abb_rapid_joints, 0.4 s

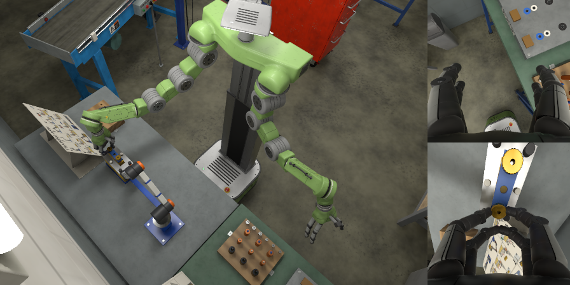R joints 13 49 8 53 126 140 98, 655 -334 187, 1 0 -100, 96 26 0, 19, tips 18 -17 146, 18 18 146, -18 5 141, -18 -5 141. L joints 70 -6 72 56 37 -113 122, 269 718 261, 17 47 -87, 91 -42 -5, 126, tips 18 74 147, 18 -74 147, -18 -74 147, -18 74 147. Torso joints 760. Base. Camera 845 541 1505, -39 -32 -86, -68 73 4
T_ROB_R: MoveAbsJ [13.4,48.9,7.7,52.5,126.4,139.5,97.6], vmax, fine, tool0;
T_ROB_R: g_MoveTo 18.6;
T_ROB_R: Set_thumb [17.6,-16.8,145.7];
T_ROB_R: Set_index [18.4,17.8,145.9];
T_ROB_R: Set_middle [-18.4,4.9,141.0];
T_ROB_R: Set_ring [-18.4,-4.7,141.0];
T_ROB_L: MoveAbsJ [70.3,-5.9,72.4,56.1,37.2,-113.2,121.6], vmax, fine, tool0;
T_ROB_L: g_MoveTo 126.1;
T_ROB_L: Set_thumb [18.4,74.0,146.6];
T_ROB_L: Set_index [18.4,-74.0,146.6];
T_ROB_L: Set_middle [-18.4,-74.0,146.6];
T_ROB_L: Set_ring [-18.4,74.0,146.6];
Set_torso [760.4];
Set_base [0.0,0.0,0.0];

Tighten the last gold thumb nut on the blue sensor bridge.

T_ROB_R: MoveAbsJ [13.4,48.9,8.0,52.6,126.1,140.1,97.6], vmax, fine, tool0;
T_ROB_R: g_MoveTo 21.7;
T_ROB_R: Set_thumb [17.6,-18.1,145.9];
T_ROB_R: Set_index [18.4,19.4,146.0];
T_ROB_R: Set_middle [-18.4,6.6,141.1];
T_ROB_R: Set_ring [-18.4,-6.5,141.2];
T_ROB_L: Set_index [18.4,-74.1,146.5];
T_ROB_L: Set_middle [-18.4,-74.1,146.5];
Set_base [0.0,0.1,0.0];
